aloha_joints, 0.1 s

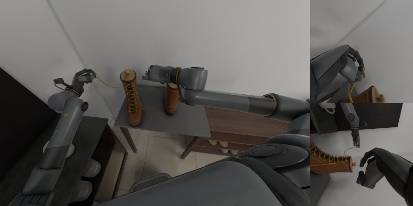R joints 21 83 -33 139 18 -20 12, 542 -120 320, 81 9 -58, 15 92 36, 4, tips 17 32 107, 25 61 109, 6 44 75, -13 40 66. L joints 16 30 -14 106 27 -24 100, 694 168 303, 50 -87 -1, -86 -50 7, 0, tips 17 -40 108, 24 -51 109, 6 -44 65, -13 -42 58. Torso joints 634. Base. Camera 125 -20 630, 62 -17 -76, -27 -96 0
[0.278, 0.523, -0.243, 1.852, 0.479, -0.418, 1.748, 0.00, 0.017, -0.040, 0.108, 0.024, -0.051, 0.109, 0.006, -0.044, 0.065, -0.013, -0.042, 0.058, 0.367, 1.446, -0.581, 2.424, 0.312, -0.356, 0.218, 0.04, 0.017, 0.032, 0.107, 0.025, 0.061, 0.109, 0.006, 0.044, 0.075, -0.013, 0.040, 0.066, 0.634, 0.000, 0.000, 0.000]

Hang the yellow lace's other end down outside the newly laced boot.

[0.272, 0.572, -0.237, 1.841, 0.535, -0.390, 1.735, 0.00, 0.018, -0.044, 0.106, 0.023, -0.046, 0.106, 0.006, -0.044, 0.065, -0.013, -0.042, 0.058, 0.365, 1.447, -0.579, 2.424, 0.312, -0.355, 0.219, 0.05, 0.017, 0.032, 0.107, 0.025, 0.061, 0.109, 0.006, 0.044, 0.075, -0.013, 0.041, 0.067, 0.634, 0.000, 0.000, 0.000]
